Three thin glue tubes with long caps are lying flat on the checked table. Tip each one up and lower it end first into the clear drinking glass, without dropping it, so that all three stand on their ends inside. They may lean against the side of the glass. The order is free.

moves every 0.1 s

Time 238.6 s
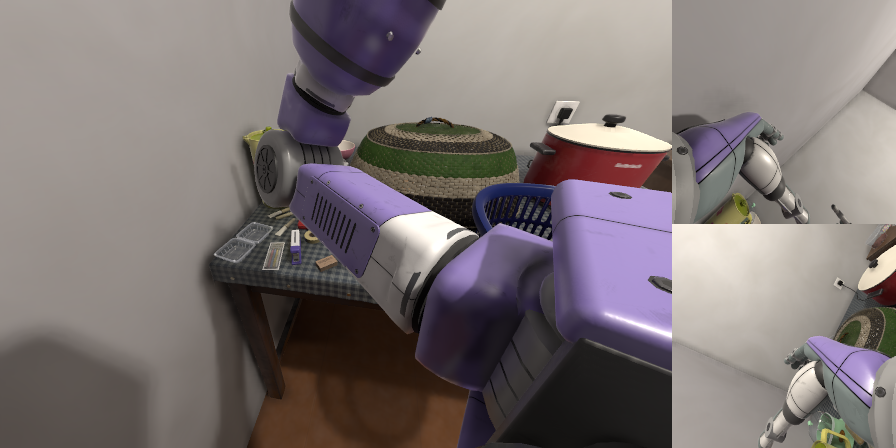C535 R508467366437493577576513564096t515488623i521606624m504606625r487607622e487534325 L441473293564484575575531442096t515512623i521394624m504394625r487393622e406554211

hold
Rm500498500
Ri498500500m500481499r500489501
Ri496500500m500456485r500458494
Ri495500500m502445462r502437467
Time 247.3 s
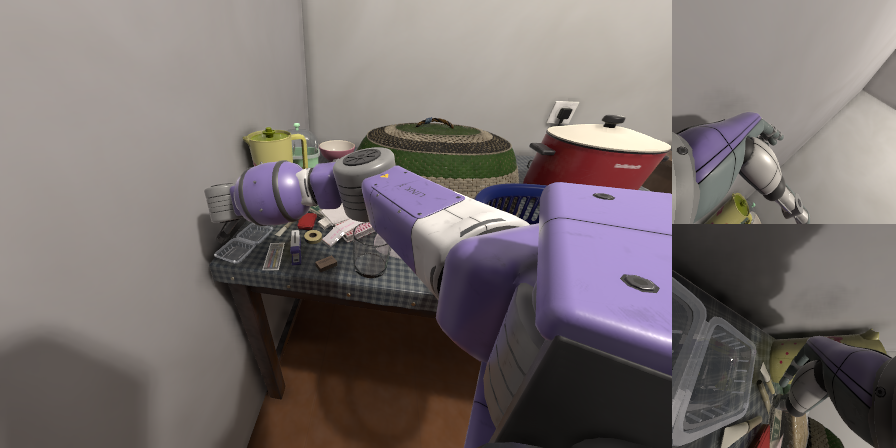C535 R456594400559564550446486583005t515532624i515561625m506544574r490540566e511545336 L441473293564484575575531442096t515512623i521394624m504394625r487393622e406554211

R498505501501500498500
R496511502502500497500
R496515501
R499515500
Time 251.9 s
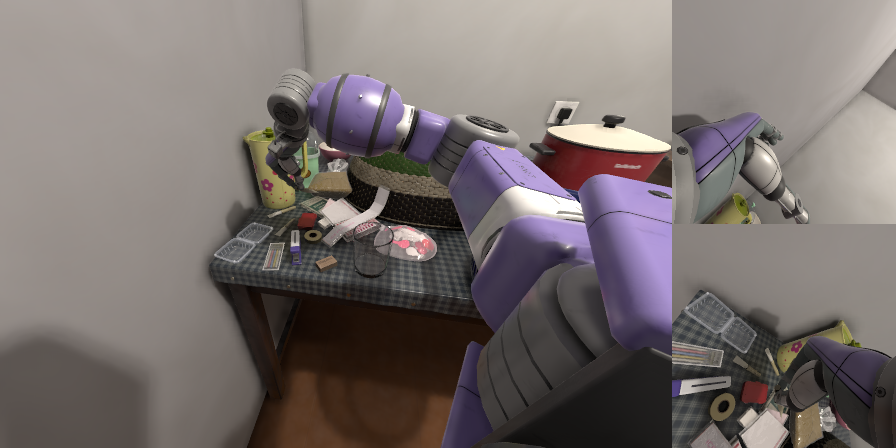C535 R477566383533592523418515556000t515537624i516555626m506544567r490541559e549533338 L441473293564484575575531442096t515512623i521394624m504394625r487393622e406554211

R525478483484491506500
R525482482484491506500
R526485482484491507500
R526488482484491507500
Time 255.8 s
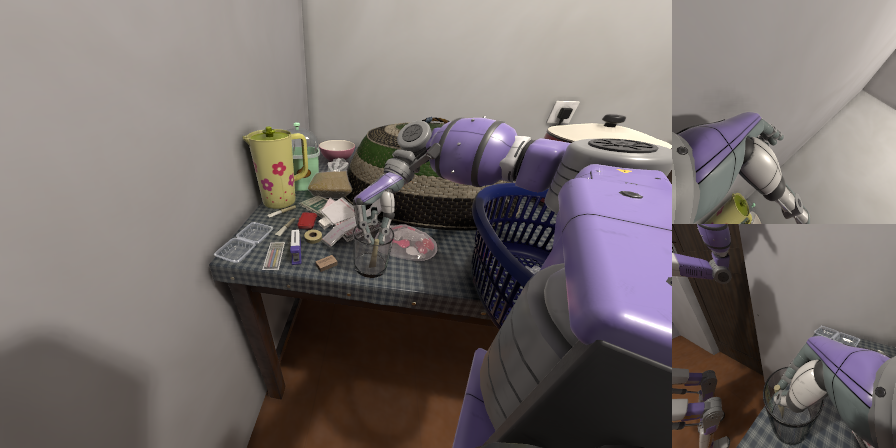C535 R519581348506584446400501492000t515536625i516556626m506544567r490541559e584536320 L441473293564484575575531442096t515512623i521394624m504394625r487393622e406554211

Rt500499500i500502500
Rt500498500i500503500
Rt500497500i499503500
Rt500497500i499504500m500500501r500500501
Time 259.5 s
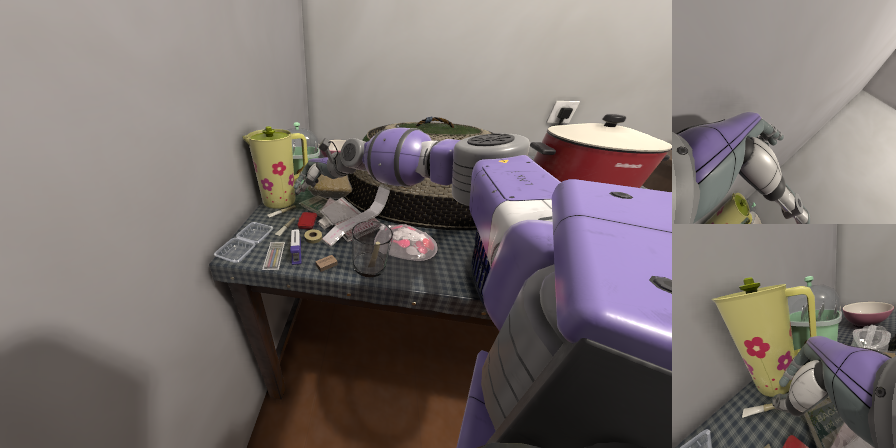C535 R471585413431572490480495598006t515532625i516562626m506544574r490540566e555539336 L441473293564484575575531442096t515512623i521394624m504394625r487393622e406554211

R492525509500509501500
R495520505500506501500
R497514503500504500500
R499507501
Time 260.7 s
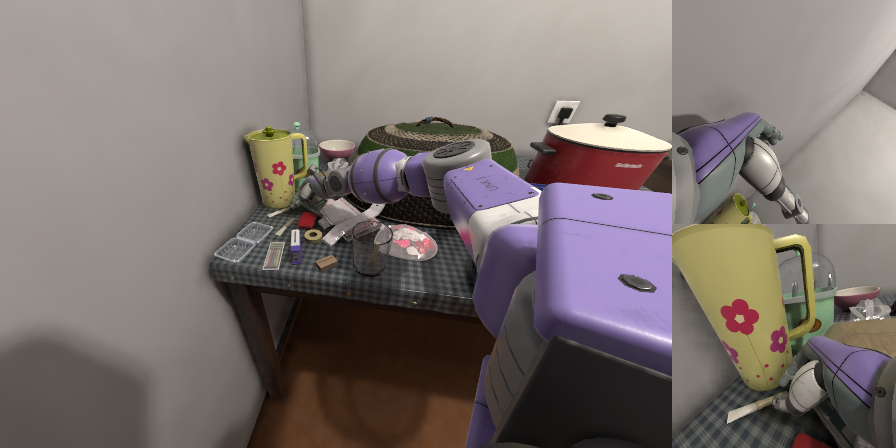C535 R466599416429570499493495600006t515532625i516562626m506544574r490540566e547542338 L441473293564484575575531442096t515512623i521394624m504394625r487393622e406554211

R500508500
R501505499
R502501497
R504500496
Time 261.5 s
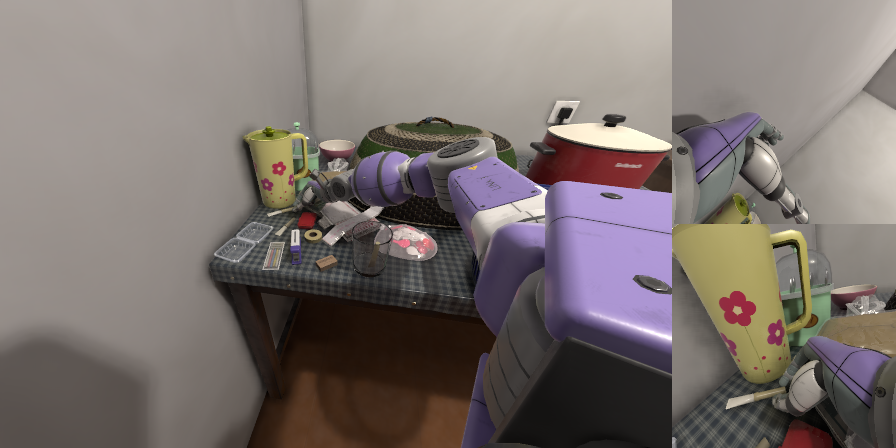C535 R468601414429571499493495600005t515532625i516562626m506544574r490540566e549542338 L441473293564484575575531442096t515512623i521394624m504394625r487393622e406554211

R499501501500493499500e499514499
R499501502500490500500
R499500503500490500500
R500501503500490500500
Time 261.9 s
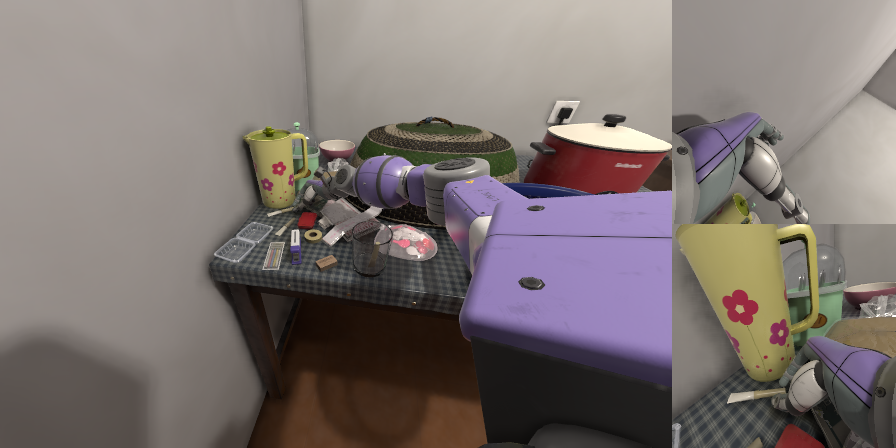C535 R468601415430571489479495598005t516532625i516562626m506544574r490540566e548548337 L441473293564484575575531442096t515512623i521394624m504394625r487393622e406554211

R499502502500491500500t498499500
R500502501501494500500
hold
R500502500500500500500r500501500
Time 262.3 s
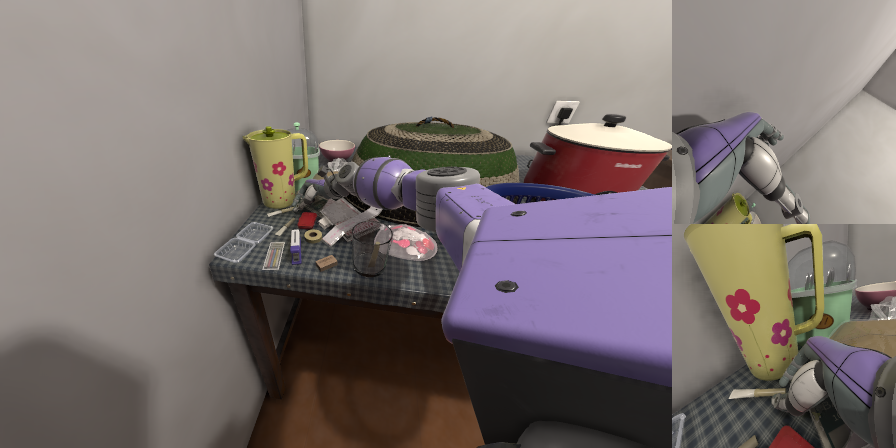C535 R468601415431571484472495596005t517532624i516562626m506544574r490540566e544552337 L441473293564484575575531442096t515512623i521394624m504394625r487393622e406554211

hold
Rt497499500
R498501502498496499500
R497501503496493498500t496499500
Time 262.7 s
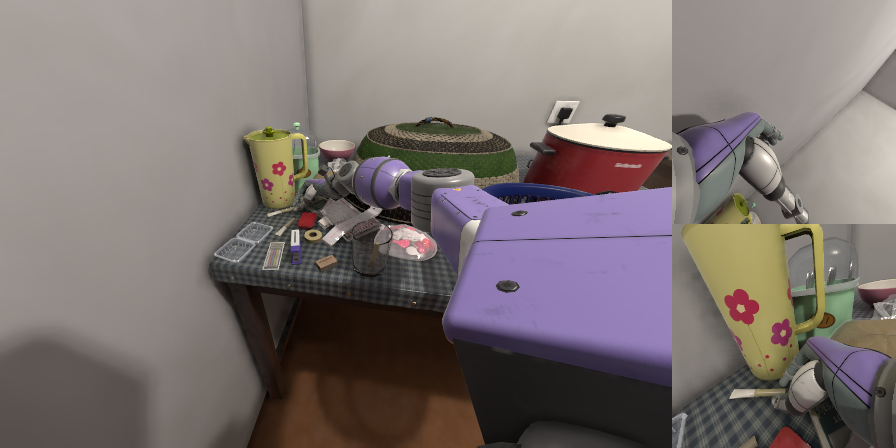C535 R467601415432570480469497595006t516532625i516562626m506544574r490541566e542552338 L441473293564484575575531442096t515512623i521394624m504394625r487393622e406554211

R497502502497495499500
R499504500r500499500
hold
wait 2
Rt496499500
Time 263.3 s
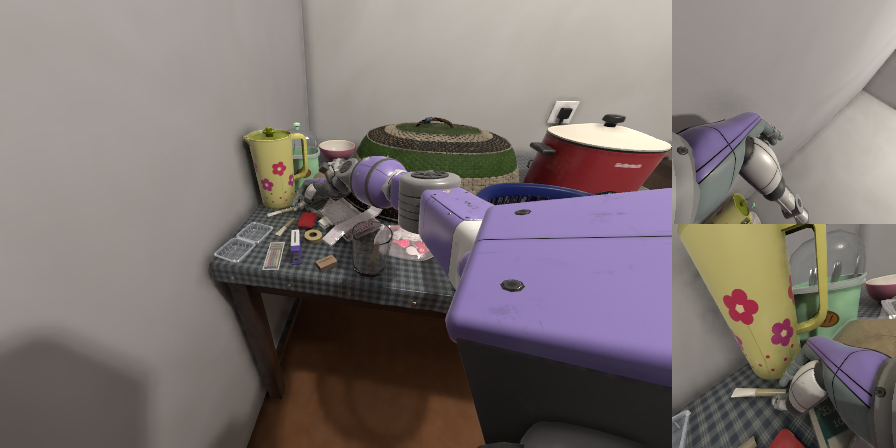C535 R467601415432570476466499594006t516532624i516562626m506544574r490541566e537553338 L441473293564484575575531442096t515512623i521394624m504394625r487393622e406554211

Rr500501500
hold
hold
hold
Rt495499500
hold
hold
Rt495499499
Rr500499500
hold
Rt495500500
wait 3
Rt498503500i501494500
R499503500t499504500
Ri500494500
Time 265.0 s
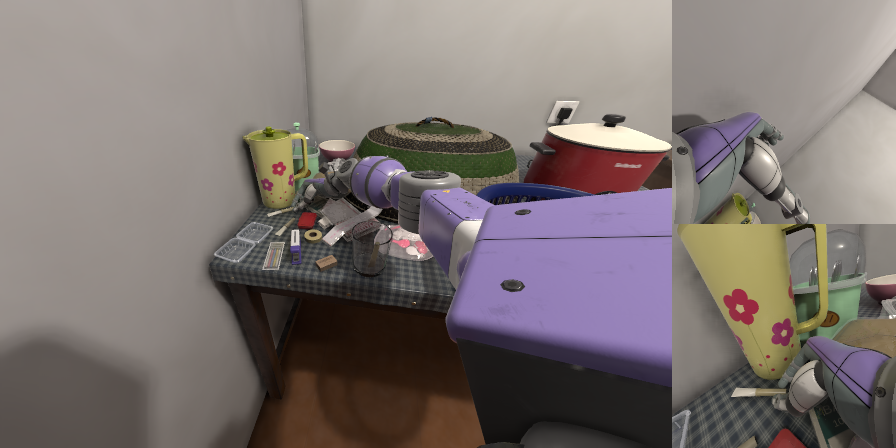C535 R467601415433570476466499594003t516533624i516558626m506544574r490540566e537553338 L441473293564484575575531442096t515512623i521394624m504394625r487393622e406554211

R499502501t499504500i500494500
Rt499504500i501494499
Rt499501500i501497499
Rt499507498i501492498m500500498r500501499
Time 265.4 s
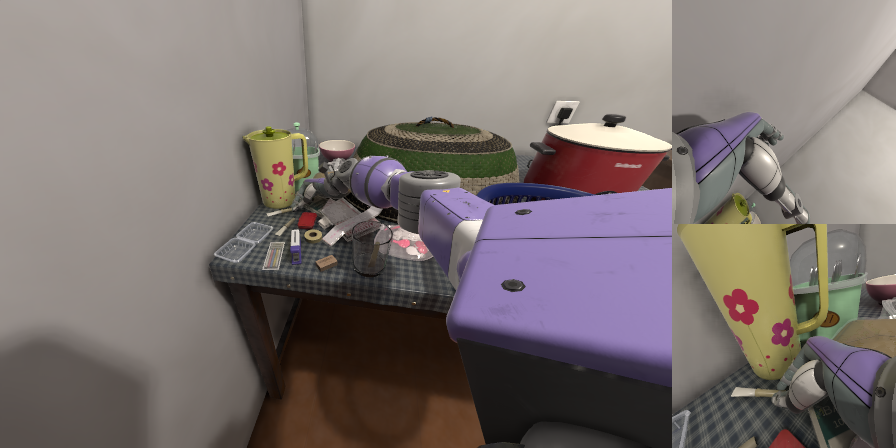C535 R467601415433570476466499594000t517534625i517554626m506544574r490540566e537553338 L441473293564484575575531442096t515512623i521394624m504394625r487393622e406554211

Rt499508498m500500497r500500497
Rm500500497
Ri501492497m500500497r500500497
R499503500t499508498m500500497r500500497
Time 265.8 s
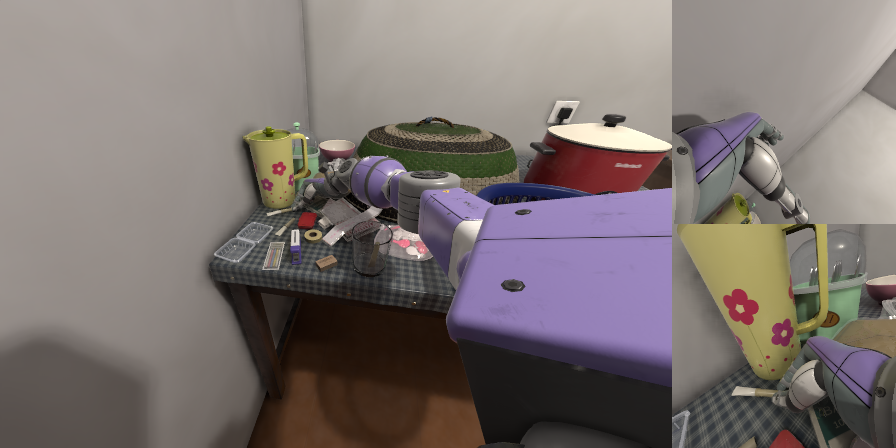C535 R467601416433570477466499594000t517535625i516552626m507544571r490540563e537553338 L441473293564484575575531442096t515512623i521394624m504394625r487393622e406554211

Rm500500497
Rt499511497i501492497m500500497r500501498
R500503499
hold
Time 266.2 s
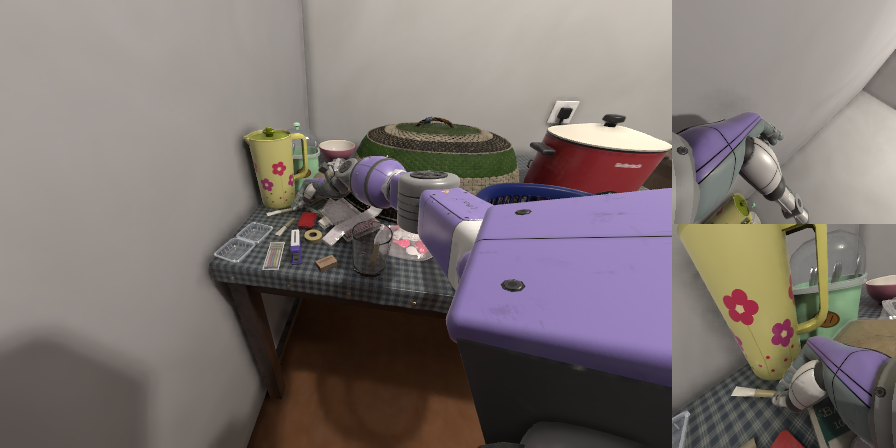C535 R467601416432570477466499594000t516534625i517551625m507544567r490541560e537553338 L441473293564484575575531442096t515512623i521394624m504394625r487393622e406554211

Rr500501499
hold
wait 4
R499500500
R500498499
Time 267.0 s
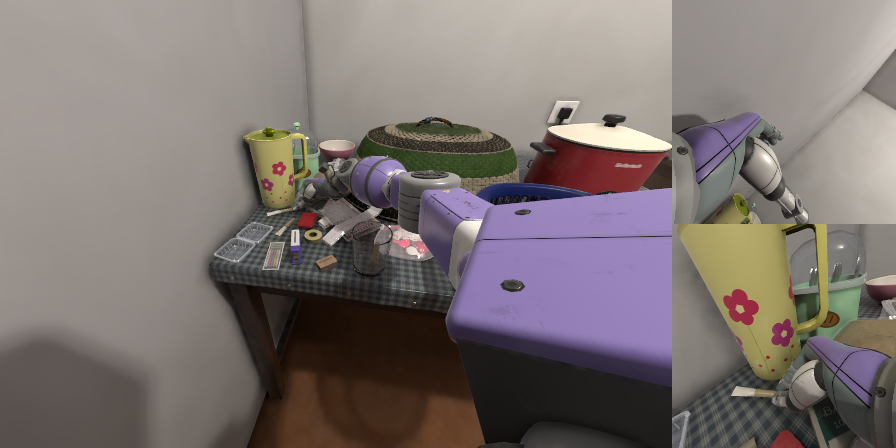C535 R467601415433570477466499594000t516534625i517550625m507544567r490542559e537553338 L441473293564484575575531442096t515512623i521394624m504394625r487393622e406554211

R500494499
R501491499t500511497i501494498
R501493500
Rt501511498m500500501r500500501
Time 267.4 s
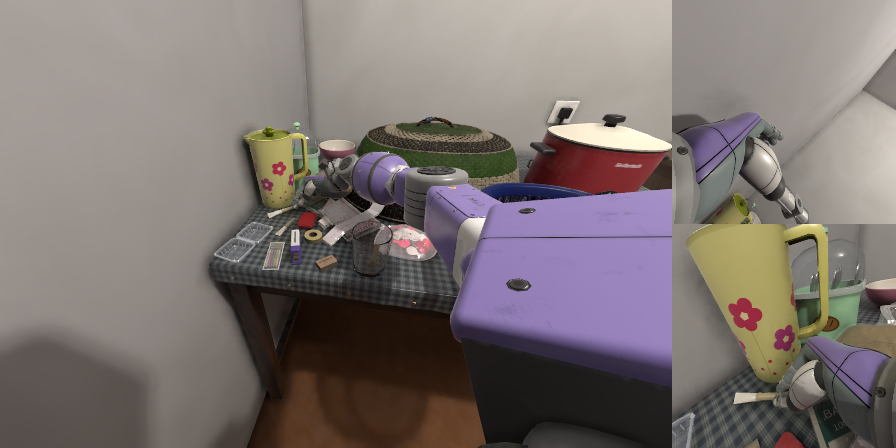C535 R467598415433570477467499594000t514533625i517549625m507544567r490542559e540551338 L441473293564484575575531442096t515512623i521394624m504394625r487393622e406554211

hold
R500500500
Rt502506499i500503501m500500501r500499501
Rm500500503r500499503
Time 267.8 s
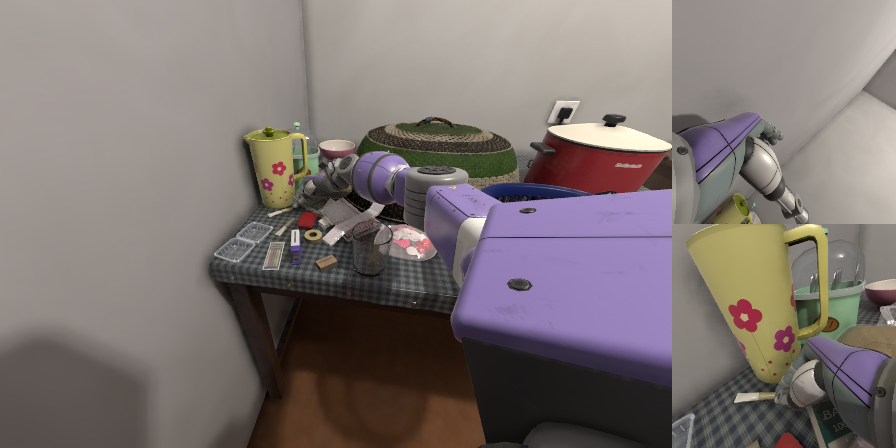C535 R467598415433570477466499594000t514537625i517547624m507544568r490542560e539551338 L441473293564484575575531442096t515512623i521394624m504394625r487393622e406554211

Rm500500504r500499504
Rt501504499i499502500m500500504
Ri499501500r500500502
Rm500500502r500500502
hold
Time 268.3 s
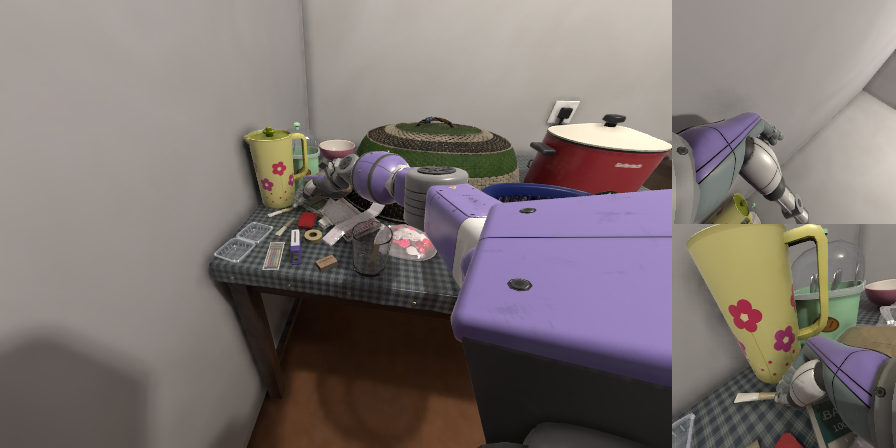C535 R467598415433570477466499594000t514538625i517549625m506543574r490541566e540551338 L441473293564484575575531442096t515512623i521394624m504394625r487393622e406554211

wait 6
Rt501503499i500502501
hold
Rt501504499i500501500
Rt502508498i501495498m500500498r500500498
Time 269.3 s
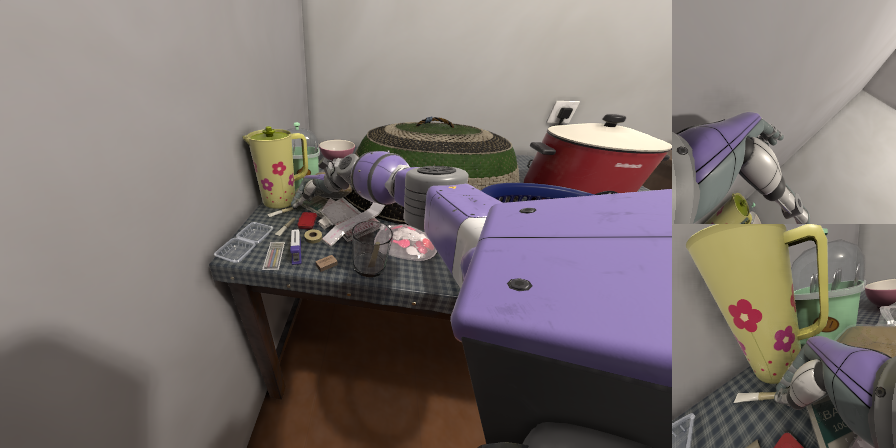C535 R467598415433570477466499594000t514539625i517551626m506544574r490541566e540551338 L441473293564484575575531442096t515512623i521394624m504394625r487393622e406554211

Ri501494498m500500497r500500497
Rt501506498i500495498m500500497r500500497
Rm500500497r500500497
Rt501505498i501496499r500501498
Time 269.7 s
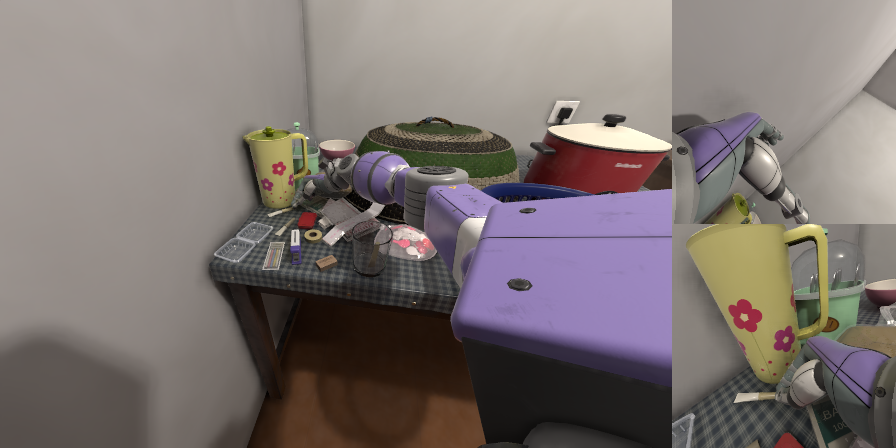C535 R467598415433570477466499594000t514540624i517551625m507544570r490541562e540551338 L441473293564484575575531442096t515512623i521394624m504394625r487393622e406554211

Rm500500498
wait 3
Ri500497499
Rt501505499
R500503500
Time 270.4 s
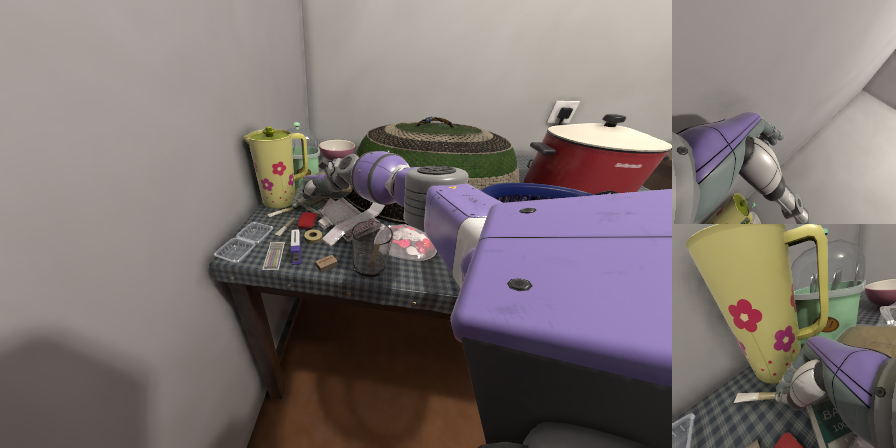C535 R467598415433570477466499594000t514539625i517550625m507544568r490542561e540551338 L441473293564484575575531442096t515512623i521394624m504394625r487393622e406554211

R500506500t501504498
R500506500i501498499
R500504500
Ri501495498
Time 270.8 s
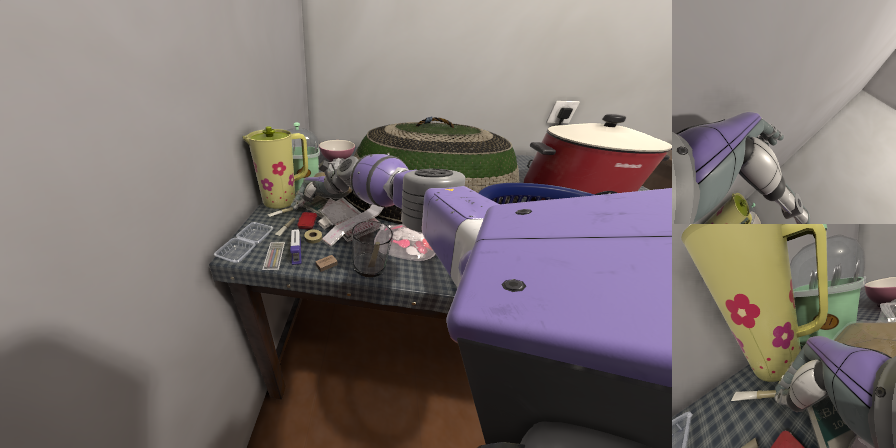C535 R467600415433570477467499594000t514538624i518548625m507544568r490542561e539553338 L441473293564484575575531442096t515512623i521394624m504394625r487393622e406554211

R500503499t501505499i500500499
Rm500500501
Rt501505498
Rt501504498i500502500r500499501
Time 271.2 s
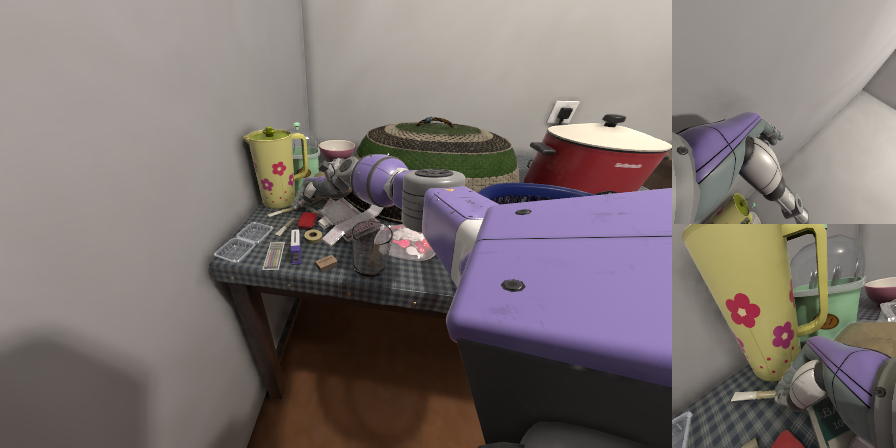C535 R467600415433570477467499594000t514537624i518548625m507544569r490542561e539553338 L441473293564484575575531442096t515512623i521394624m504394625r487393622e406554211

R500500500500500500500m500500501
Rt501505499i500501500
Rm500500499r500500499
hold
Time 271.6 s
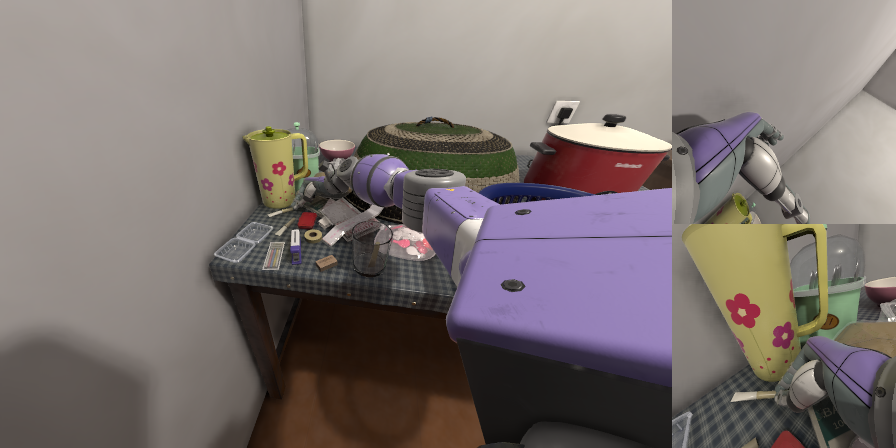C535 R467600415432570477467499594000t514537624i518548625m507544569r490541561e539553338 L441473293564484575575531442096t515512623i521394624m504394625r487393622e406554211

Rt501505498
Rt501502499i500505501m500500501r500500501
Rt500496499i499512502m500500504r500500503
Rt500492500i498518503m500500505r500500505
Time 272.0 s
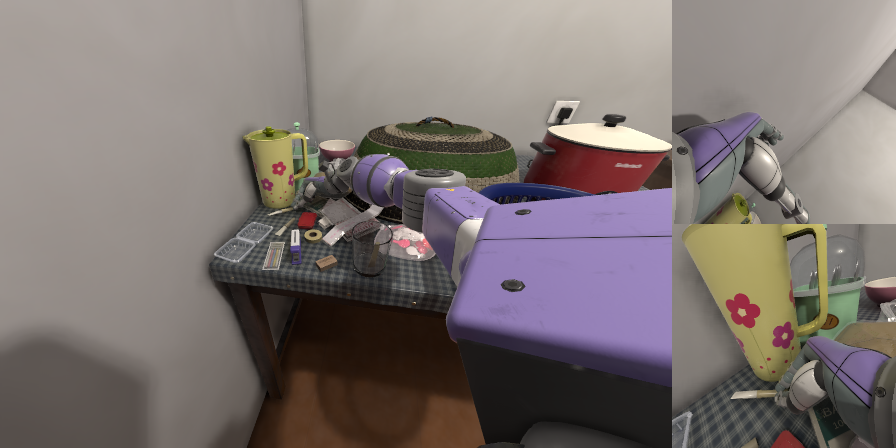C535 R467600415433570477467499594000t514536624i518552626m507543571r490541563e539553338 L441473293564484575575531442096t515512623i521394624m504394625r487393622e406554211

Rt501492500i499514500m500500504
Rt501495501i499514499
Rt501499500i498507497
Ri498502499
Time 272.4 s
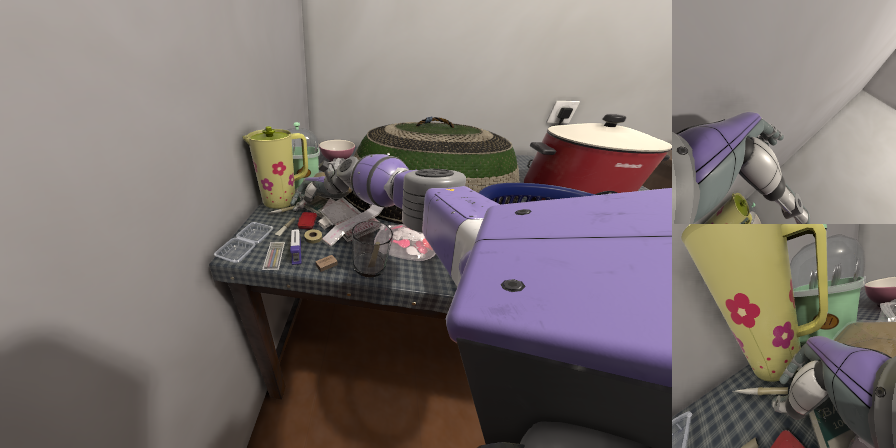C535 R467600415433570477467499594011t515529624i516567625m507543574r490541566e539553338 L441473293564484575575531442096t515512623i521394624m504394625r487393622e406554211

Rt500501500i499497500
hold
Rt500501500
Rt500501500
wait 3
R500502499499500499500
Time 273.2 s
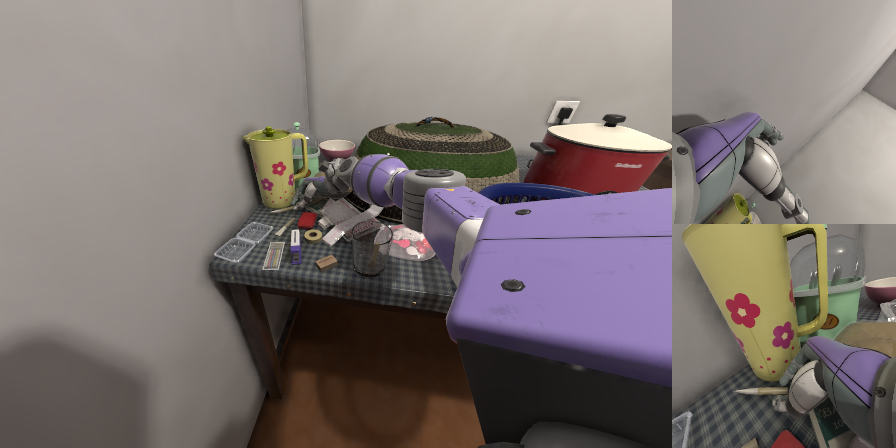C535 R467600415433570477467499594008t515531624i515564625m507543574r490541566e539553338 L441473293564484575575531442096t515512623i521394624m504394625r487393622e406554211

R501504497498499498500
R501503497498499498500
R501502498498499499500i500499500
R501502498
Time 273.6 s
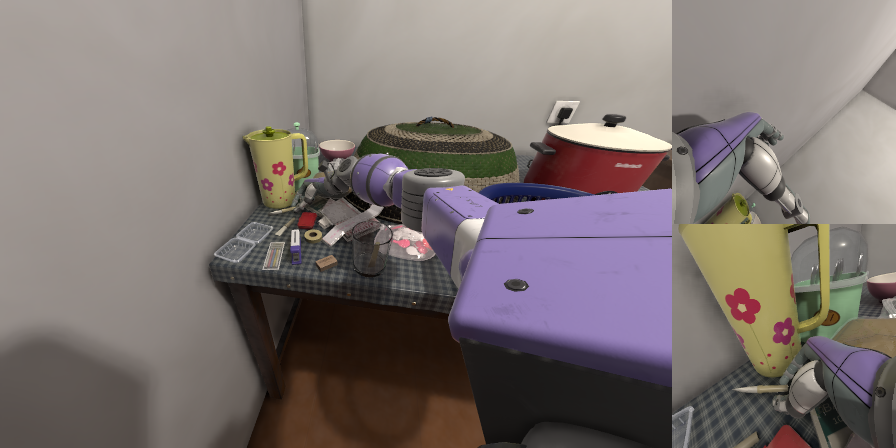C535 R468601414434571474466502594008t515531624i516564626m507543574r490541566e538552338 L441473293564484575575531442096t515512623i521394624m504394625r487393622e406554211

R500502499499500499500t500501500i499498500
Ri499497500r500499500
hold
Ri500497499
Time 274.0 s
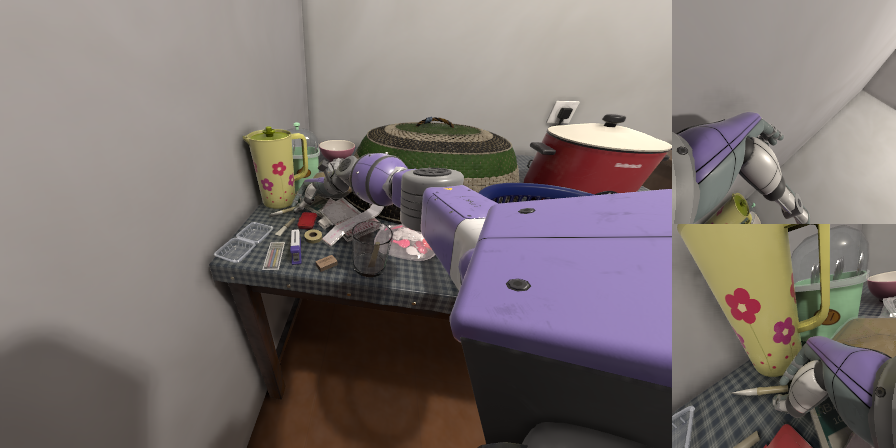C535 R468601414435571474466503594006t515532624i515563626m507543574r490540566e538552338 L441473293564484575575531442096t515512623i521394624m504394625r487393622e406554211

Ri500497499
hold
hold
R500500500
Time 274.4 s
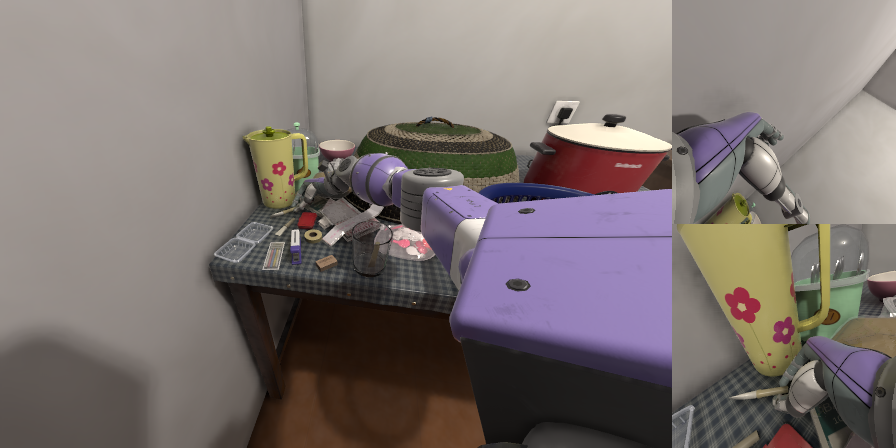C535 R468601414435571474466503594006t515532624i515561625m507543574r490540566e538552338 L441473293564484575575531442096t515512623i521394624m504394625r487393622e406554211

R500499501500500500500r500501500
R500500501501500501500
R500501502502499502500
Ri500501500
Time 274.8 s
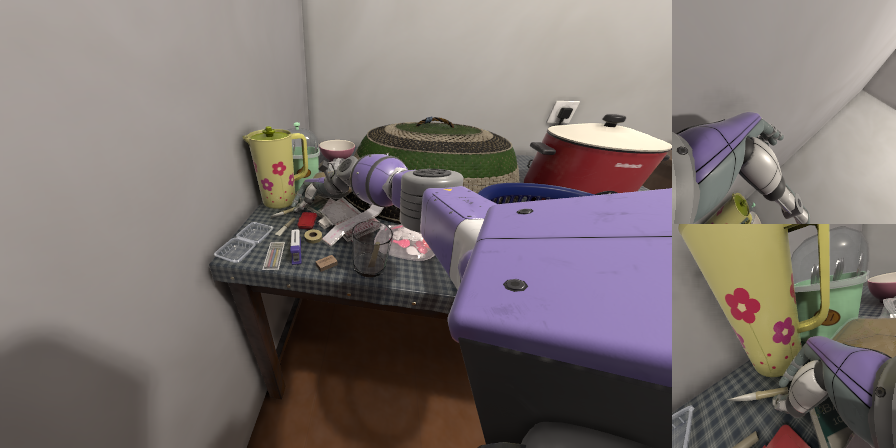C535 R468601415434571474465501594005t515532624i516560625m507543574r490541566e537553338 L441473293564484575575531442096t515512623i521394624m504394625r487393622e406554211

hold
hold
Ri500501500
hold
R499499500500499500500
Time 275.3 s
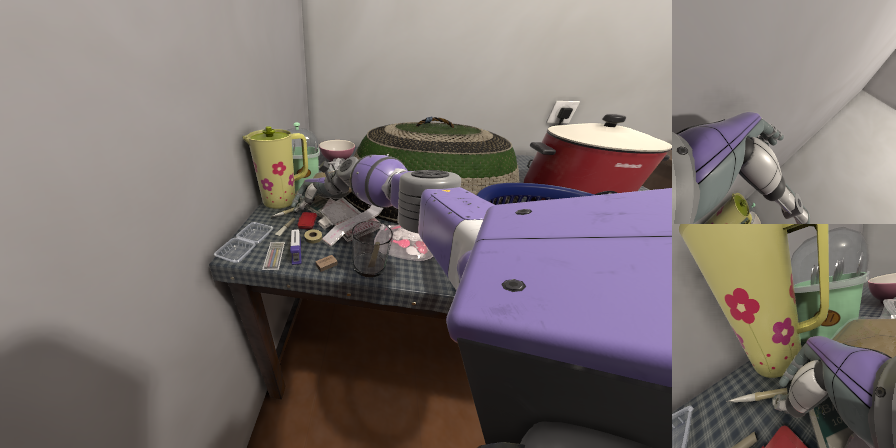C535 R468601415434571474465501593006t515532624i516562625m507544574r490541566e537553338 L441473293564484575575531442096t515512623i521394624m504394625r487393622e406554211

R499496501499497499500
R500493500499495499500
R503493497498493499500
R505495495498492499500
